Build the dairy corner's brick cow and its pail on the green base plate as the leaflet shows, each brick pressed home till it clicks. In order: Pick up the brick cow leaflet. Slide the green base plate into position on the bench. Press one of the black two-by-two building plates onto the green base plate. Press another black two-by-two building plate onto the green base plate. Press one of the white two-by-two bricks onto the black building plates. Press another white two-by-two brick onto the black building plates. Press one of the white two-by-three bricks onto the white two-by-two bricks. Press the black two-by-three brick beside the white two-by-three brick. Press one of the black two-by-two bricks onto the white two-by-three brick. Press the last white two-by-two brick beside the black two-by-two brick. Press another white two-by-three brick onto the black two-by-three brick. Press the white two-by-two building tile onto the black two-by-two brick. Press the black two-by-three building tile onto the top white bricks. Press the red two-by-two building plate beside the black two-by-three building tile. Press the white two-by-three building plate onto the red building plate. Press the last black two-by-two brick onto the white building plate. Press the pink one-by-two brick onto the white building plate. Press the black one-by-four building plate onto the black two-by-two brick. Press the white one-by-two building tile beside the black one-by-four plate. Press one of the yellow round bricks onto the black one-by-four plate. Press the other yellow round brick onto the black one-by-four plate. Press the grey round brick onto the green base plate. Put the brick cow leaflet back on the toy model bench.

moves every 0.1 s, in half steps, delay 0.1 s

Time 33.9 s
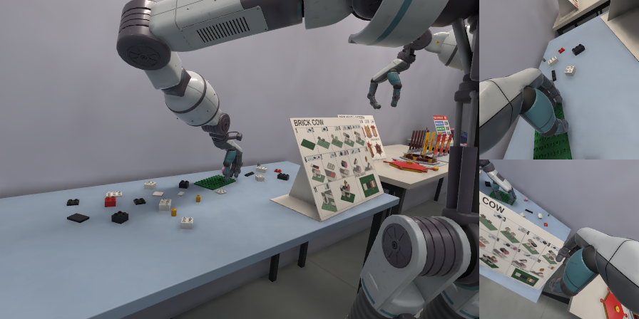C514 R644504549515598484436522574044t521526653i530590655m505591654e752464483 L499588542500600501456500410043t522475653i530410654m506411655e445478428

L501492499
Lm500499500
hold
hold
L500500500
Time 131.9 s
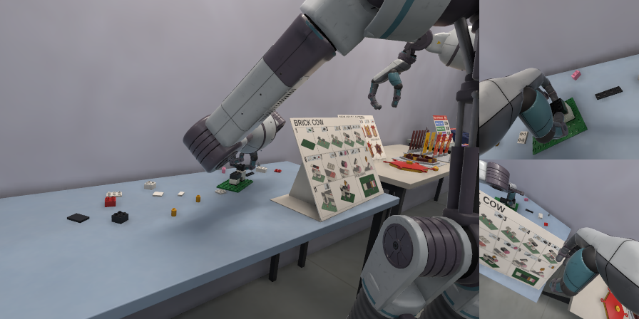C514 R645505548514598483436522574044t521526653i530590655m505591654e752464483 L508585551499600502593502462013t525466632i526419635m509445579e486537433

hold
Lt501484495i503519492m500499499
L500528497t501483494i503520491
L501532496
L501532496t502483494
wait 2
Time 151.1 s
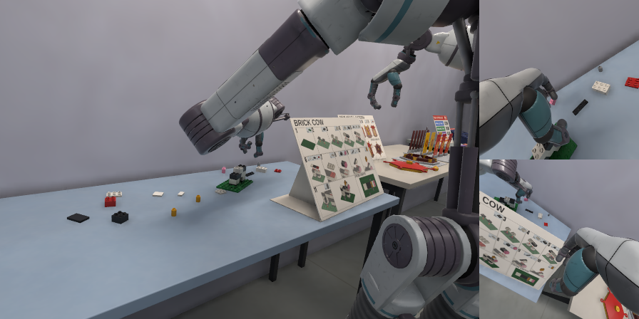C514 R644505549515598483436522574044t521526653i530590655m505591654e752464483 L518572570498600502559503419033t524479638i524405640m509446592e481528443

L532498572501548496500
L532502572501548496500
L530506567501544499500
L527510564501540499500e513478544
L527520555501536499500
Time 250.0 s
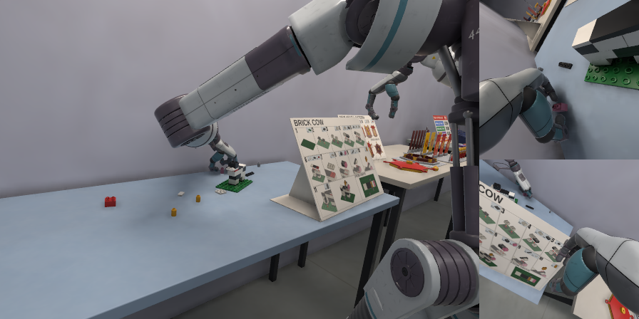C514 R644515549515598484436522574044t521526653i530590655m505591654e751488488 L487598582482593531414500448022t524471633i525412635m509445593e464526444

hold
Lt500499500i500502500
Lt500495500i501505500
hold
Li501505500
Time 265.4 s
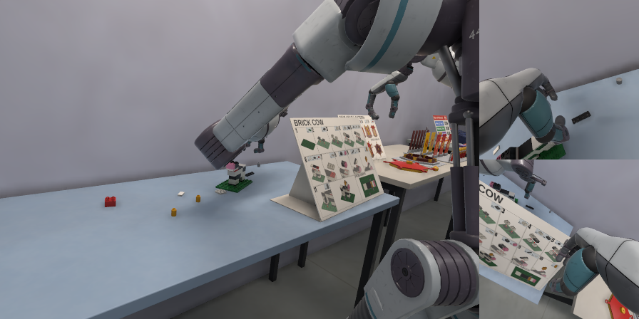C514 R644515549515598484436522574044t521526653i530590655m505591654e751488488 L517572577499600499585500447025t524473633i525410635m509445593e490543460

L504586513501504499500e513518487
L501570504
L500542497503502500500
L499516496
hold
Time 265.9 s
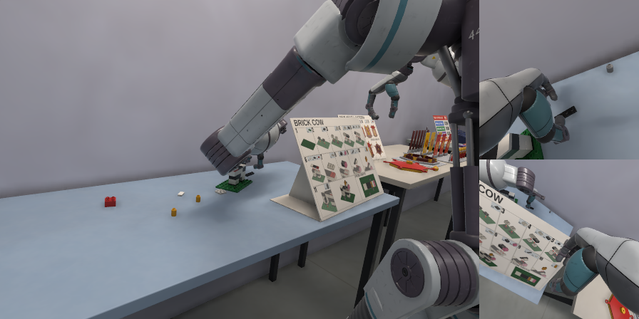C514 R644515549515598484436522574044t521526653i530590655m505591654e751488488 L519591581500600499583500444025t524473633i525410635m509445593e493546459

hold
hold
hold
L501518499500498500500t500496500i500503500
L501534499t500495500i501505500
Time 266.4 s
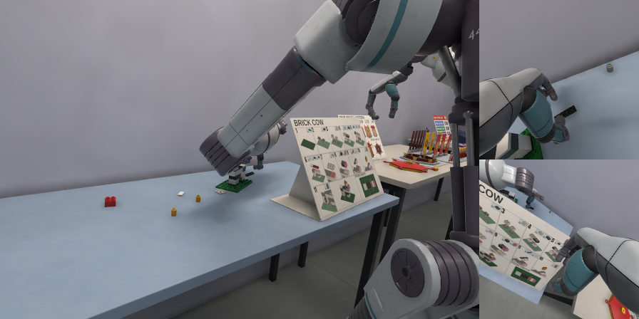C514 R644515549515598484436522574044t521526653i530590655m505591654e751488488 L519591580500600500583500444025t524473633i525410635m509445593e493546458

L501540496499498499500
L499532499t500497500i501505500
L500518500i500504500
L500506500i500504500
Lt500498500i500504501
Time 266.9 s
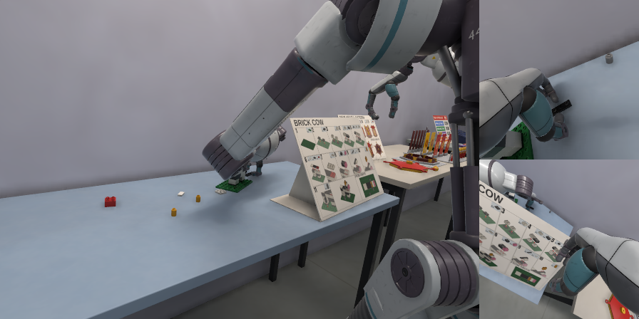C514 R644515549515598484436522574044t521526653i530590655m505591654e751488488 L519599580500600499584499445016t524468633i526418635m509445593e495549457

Lt500497500i501504501
Lt500496500i501505500
Lt500496500i501505500
Lt500497500i500505500
Lt500497500i500505500
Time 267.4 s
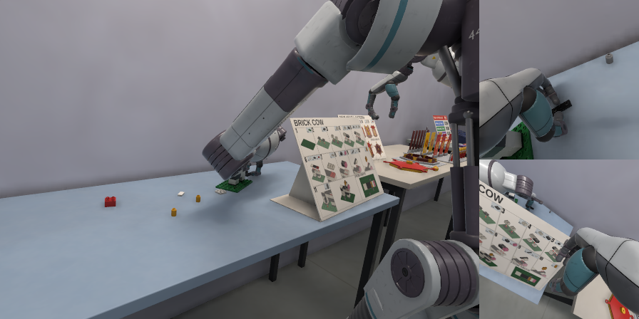C514 R644515549515598484436522574044t521526653i530590655m505591654e751488488 L519599580500600499584499445008t524463633i527424636m509445593e495549457

Lt500497500i501505500
Lt500496500i501505500
Lt500496500i501505500
Lt500500499i500501499
Lt500497498i500503498m500500499
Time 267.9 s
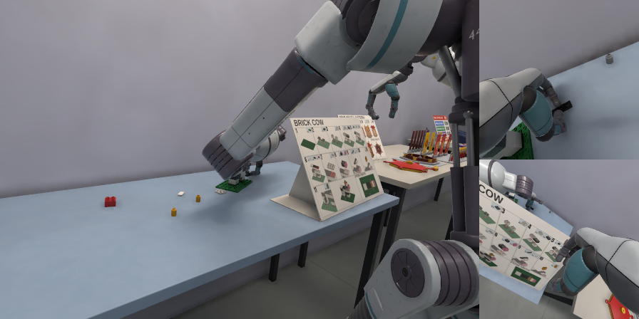C514 R644515549515598484436522574044t521526653i530590655m505591654e751488488 L519599580500600499584500445002t524460634i528430636m509445593e495549457

Lt500496497i500504497m500500496
Lt501494498i501505498
Lt501493498i501506498m500500496
Li501506497m500500496
Lt501492497i501507497m500500496
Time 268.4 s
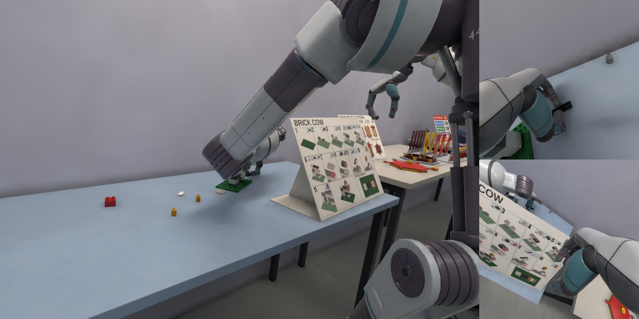C514 R644515549515598484436522574044t521526653i530590655m505591654e751488488 L519599580500600499584500445002t524460634i527430636m509445588e495549457

L500486500500502500500i501507496m500500496
L500460500500504500500e483486503
L499432499501514499500t501491496i502508496m500500496e466476500
L497416494500532500500e446466489
L496418484500542500500e436462479
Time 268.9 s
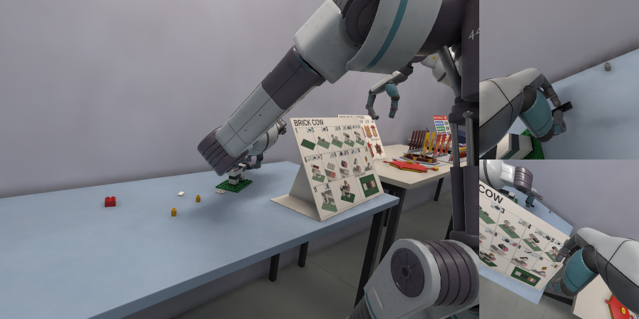C514 R644515549515598484436522574044t521526653i530590655m505591654e751488488 L519589580500600500579500439002t524460634i528430636m509445582e491546457

L492424480500544500500t501490496i501509495m500499498
L490440473499542499500
L487454467499540499500
L483466460499540499500
L480476455500540497500
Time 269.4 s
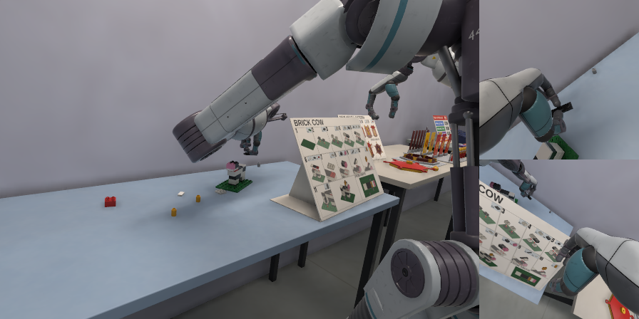C514 R644515549515598484436522574044t521526653i530590655m505591654e751488488 L516572573499600500550500414002t523460634i527430636m509444579e475536450

L479482448499542496500
L476488439497548497500
L472488435499550499500e424422424
L470486433500550497500
L470486431500552497500
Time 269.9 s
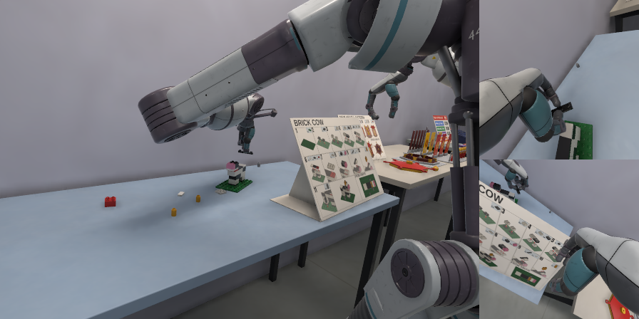C514 R644515549515598484436522574044t521526653i530590655m505591654e751488488 L509568558498600500511500401002t523460634i527430636m509444579e457522433

L470488428499552496500
L469490426499548496500
L468494428499544496500
L473506442500534497500
L480522463500522497500
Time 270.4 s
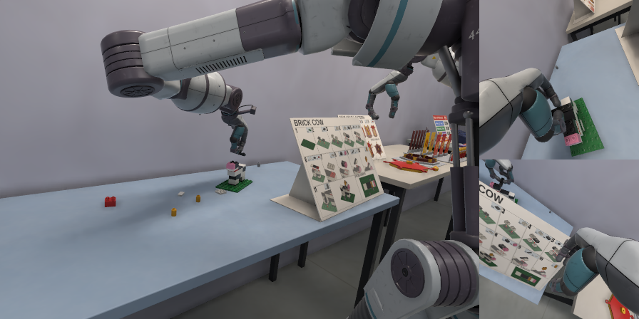C514 R644515549515598484436522574044t521526653i530590655m505591654e751488488 L501566540498600500468499405002t523460634i527431636m509444579e442495415

L490524482497510497500
L497512494499504499500
hold
hold
hold
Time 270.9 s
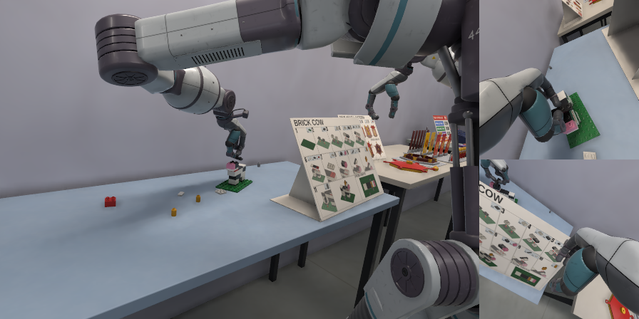C514 R644515549515598484436522574044t521526653i530590655m505591654e751488488 L500569536499600500461500408002t523460634i527431636m509444579e440489412

hold
L499502501496494501500
L499504501492490503500t503490495m500500499
L500508503492490503500
L500510503494490503500
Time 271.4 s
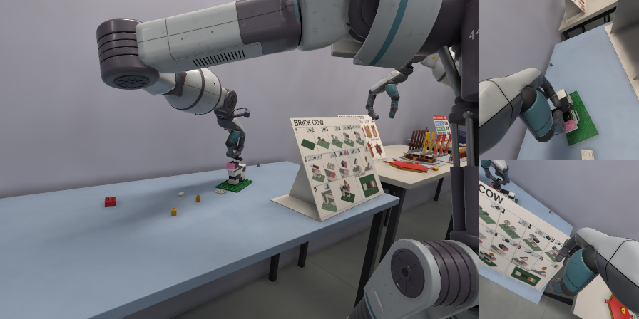C514 R644515549515598484436522574044t521526653i530590655m505591654e751488488 L499570536498600496465496406003t524460634i527431636m509444579e441490413

hold
L499502501499498501500
hold
L500500500
L500500500500502500500
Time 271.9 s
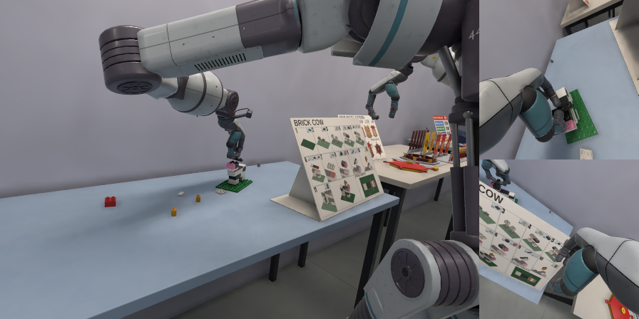C514 R644515549515598484436522574044t521526653i530590655m505591654e751488488 L499571536498600494469493405003t525460634i527431636m509444578e442493414

L500502500500510500500
L500506500499518499500
L500508500499514499500
L500510500
L500512500
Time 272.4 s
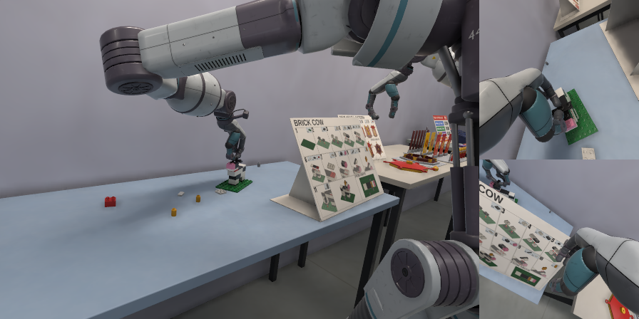C514 R644515549515598484436522574044t521526653i530590655m505591654e751488488 L499572536497600493460493409003t525460634i527431636m509444578e442494414

L499512499
L499508499
hold
hold
L500502500t500492497i501506497
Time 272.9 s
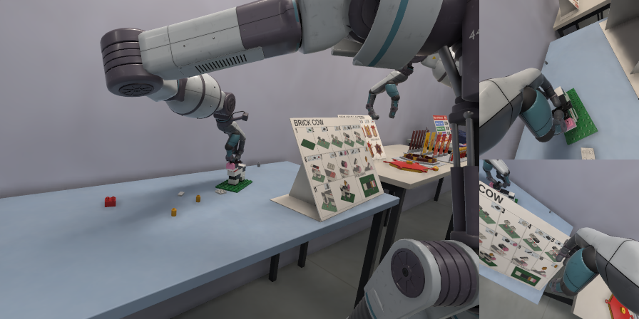C514 R644515549515598484436522574044t521526653i530590655m505591654e751488488 L499574536498600493460493409003t525460634i527431636m509444578e442494414

L500500500t500497499i500502499
Lt500501500i500499500
hold
Lt500502500i500499500
L500498500t500502500i500498500
L500486500501500501500t500504500i499496500
L501476501503500500500t500504500i499493500m500501504
L506480511507502499500t500501500i499494500m500500507
L511492523508502497500t500499500m500500507
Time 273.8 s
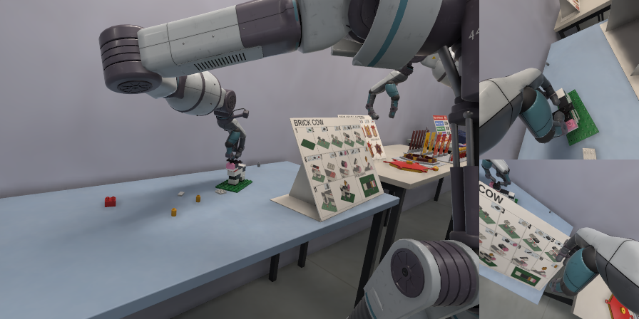C514 R644515549515598484436522574044t521526653i530590655m505591654e751488488 L499570537497600495460494409010t525465634i526424636m509445581e442493414

L514500525508502497500t500497499m500500508
L511506523m500500506
L504510513503500500500m500501506
L501512504
L501512499
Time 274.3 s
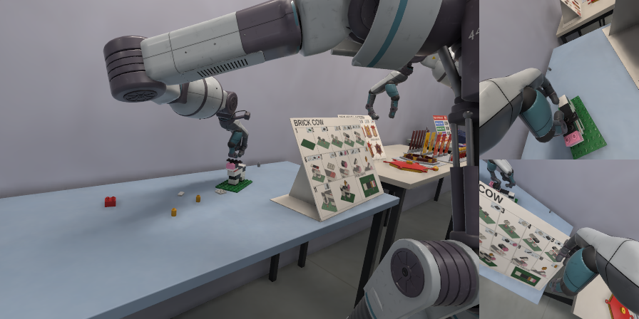C514 R644515549515598484436522574044t521526653i530590655m505591654e751488488 L502571542499600500459499409008t525462633i526422636m509445592e443497416

L500514497
L499514499
L499516499t499500501
L497518500
L497522500t499501502
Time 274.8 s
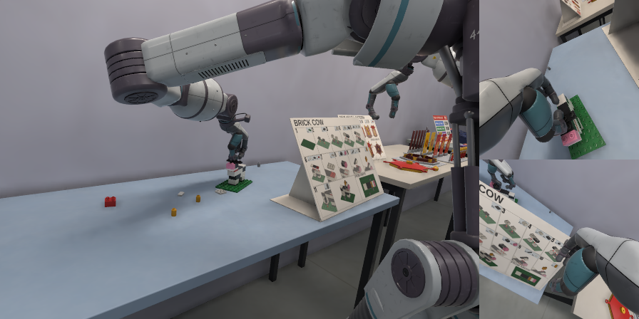C514 R645515549515598484436522574044t521526653i530590655m505591654e751488488 L502573542499600500459499409006t525460631i526422636m509446593e444499416

L497522500t499502503
hold
L496522501t499503504
Lt499504505
L496520501t499506505i500498499
L497512500t499511505i499495499
L499500501t499512506i499495500
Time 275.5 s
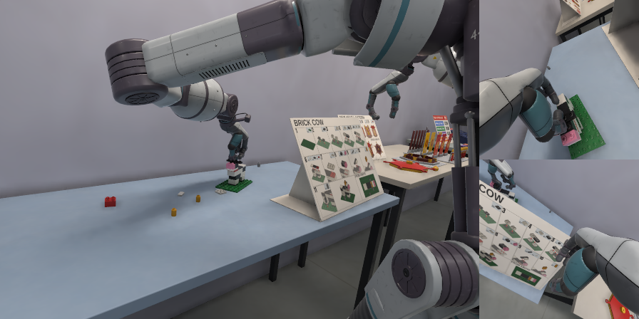C514 R645515548515598484436522574044t521526653i530590655m505591654e751488488 L502573542498600499459499409006t524460632i526422636m509446593e444499416

L497484500t499513505
L497464500t500510503
L500438500t500502499
L501426499t501496497
L501432499t501494497
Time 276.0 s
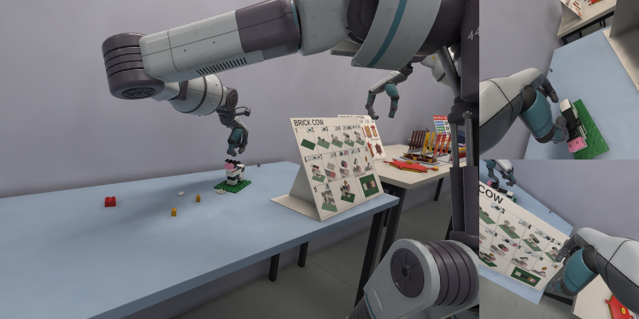C514 R644515549515598484436522574044t521526653i530590655m505591654e751488488 L502566542499600500459499409022t524474637i525417636m509446593e442495416

L501450501
L501476501
L500492500
hold
hold
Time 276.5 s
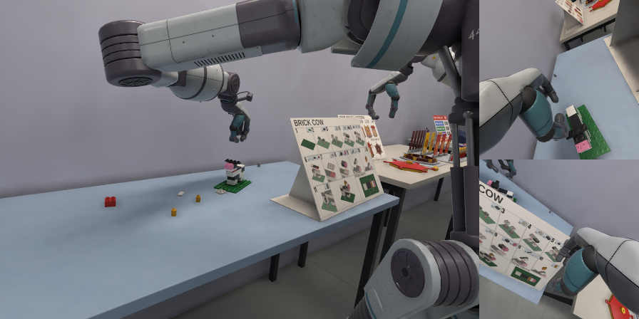C514 R644515549515598484436522574044t521526653i530590655m505591654e751488488 L502555542499600500459500409016t524468634i525417636m509446593e441490416

hold
Le503512497
Le508528497
L501502501e511540494
Le516550493
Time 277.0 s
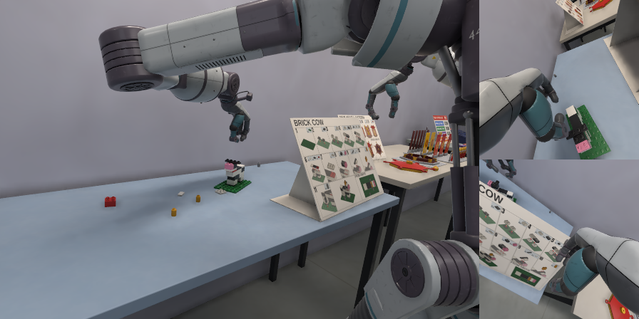C514 R644515549515598484436522574044t521526653i530590655m505591654e751488488 L502555542499600500459500409016t524468634i525417636m509446593e442495415

Le518558493
Le517548494
hold
hold
hold
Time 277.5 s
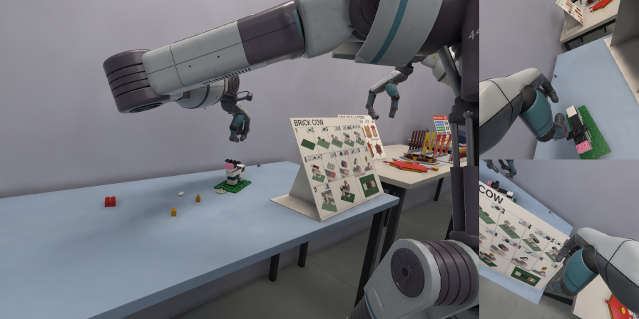C514 R644515549515598484436522574044t521526653i530590655m505591654e751488488 L502555542499600500459500409016t524468634i525417636m509446593e445503414

L500500500
hold
L497502497t500502500i500497500
L483510486500490500500t500506500i499493500
L470518473500480500500t500509501i499490501
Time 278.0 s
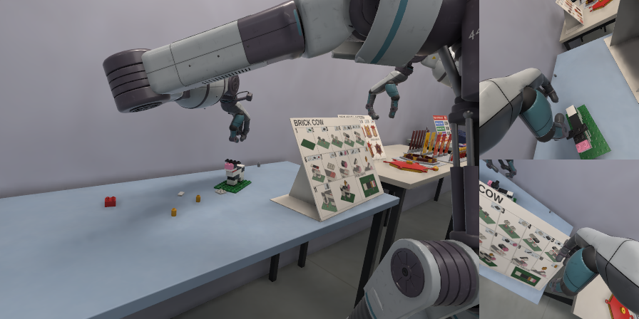C514 R644515549515598484436522574044t521526653i530590655m505591654e751488488 L502555541499600500460500408018t524469634i525415636m509446593e445503414

L460524463500476500500t498509504i498491504e477438455
L456526459500476500500t499506504
L455526460500476500500t499503503
L460530463500482500500
L465526470500490500500t499500501
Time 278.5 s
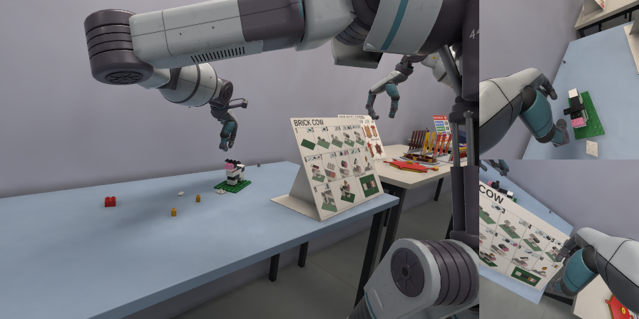C514 R644515549515598484436522574044t521526653i530590655m505591654e751488488 L490562531499600500481500402033t523479638i523405640m509446593e440488403

L468524473500494500500t500500501e497480472
L468524473499494499500e507528453
L460528466499494499500t501500500e521570436
L446536455e527570425
L434546445e526546424
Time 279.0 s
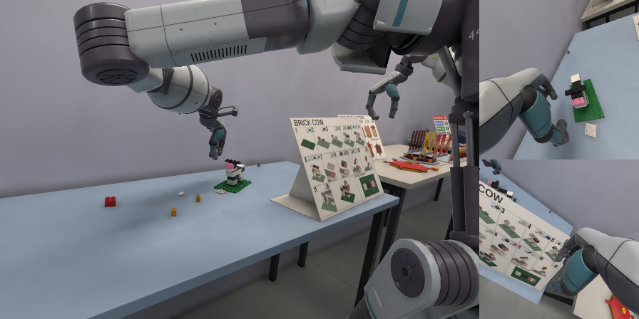C514 R644516549515598484436522574044t521526653i530590655m505591654e751489488 L480569523500600500487500401033t523479639i523405640m509446593e441489393

L427556438e523526426
L424558438501500501500
L424560438e528530432
L429560443e526526446
L448554459
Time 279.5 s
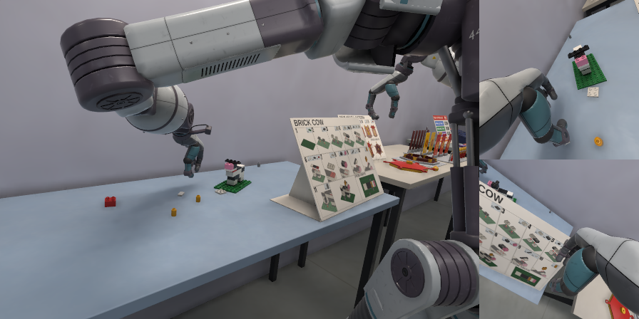C514 R644516549515598484436522574044t521526653i530590655m505591654e751488488 L460584505500600500487500401033t524479639i523405640m509446593e448498373

L469544477
L486528489
hold
L500500500
hold
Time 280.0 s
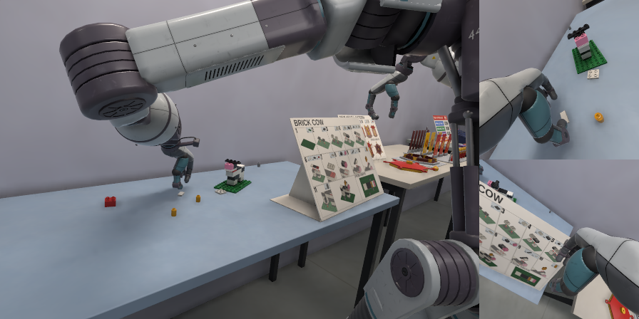C514 R644515549515598484436522574044t521526653i530590655m505591654e751488488 L454592501500600500487500401033t524479639i523405640m509446593e450501368

L499502499500498500500t500499497i500502498
L494516494t500495495i501505496
L487530490500496500500i501505496
L489538492i501504497
L494538494t500498499i500503499
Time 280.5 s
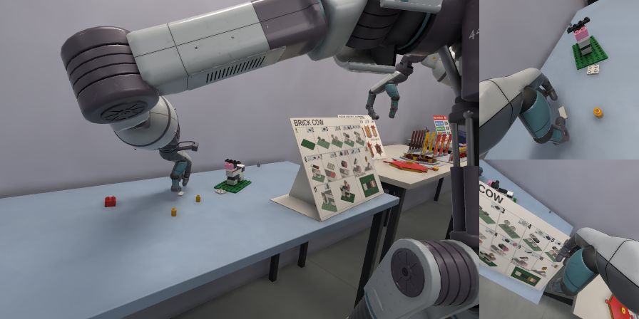C514 R644515549515598484436522574044t521526653i530590655m505591654e751488488 L453596499500600500489500401026t524474634i525409636m509446593e451502368

L497524497i501505500
hold
L501500501t501496500i501505500
Lt500495500i500505500
Li500505500
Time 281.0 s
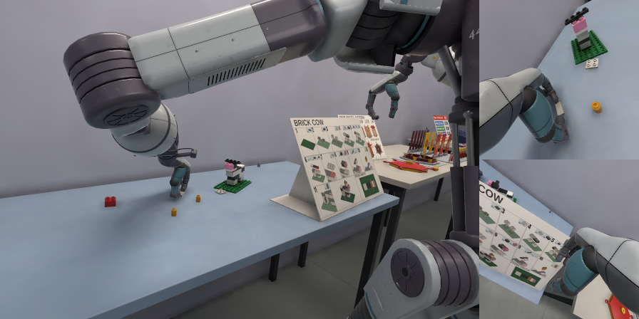C514 R644515549515598484436522574044t521526653i530590655m505591654e751488488 L453600499500600500489500401019t524470633i526417635m509446593e452504369

Lt500497500i500505500
Lt500497500i500505500
Lt500497500i500505500
Lt500501500i500501500
Lt501498498i501502498m500500499
Lt501495497i501504497m500501496
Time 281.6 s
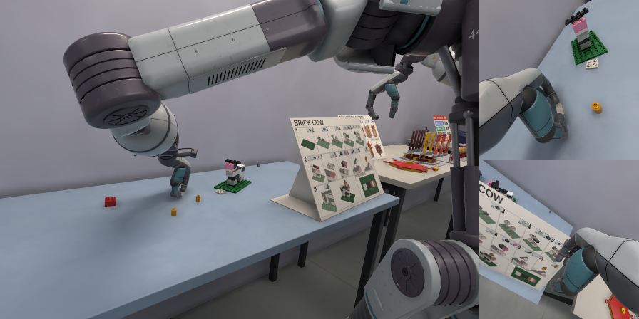C514 R644515549515598484436522574044t521526653i530590655m505591654e751488488 L453600499500600500489500401014t524468634i526422636m509446593e452504369

Lt501494498i501505498
L500490500t500495498m500500496
L501470501t500495498i501508497m500500496
L508456506500510500500m500500496
L523450514500526500500m500500496
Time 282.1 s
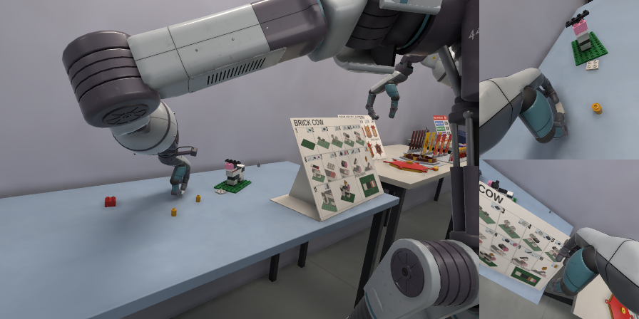C514 R644515549515598484436522574044t521526653i530590655m505591654e751488488 L453597499500600500489500401013t525466634i526421636m509446587e451503368

L537454523500538500500
L542458528500546500500m500500496
L541462530499550499500
L540464526499550499500
L538468524499550499500m500499498e479472561
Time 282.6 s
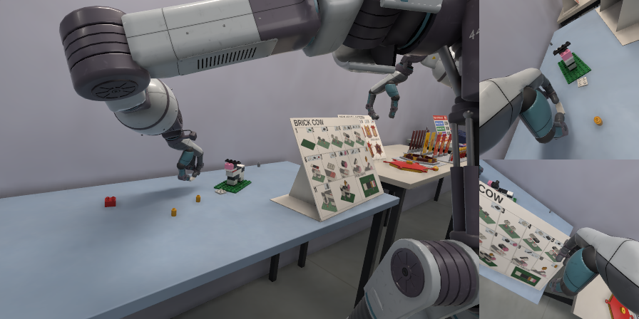C514 R644515549515598484436522574044t521526653i530590655m505591654e751488488 L461585505499600500456500410013t525466634i526421636m509446581e445493377

L537470523499552499500e479470566
L531472523499548499500
L528478520499540499500m500499499e484470561
L523480517499534499500e486464557
L518482513500532500500e494490542
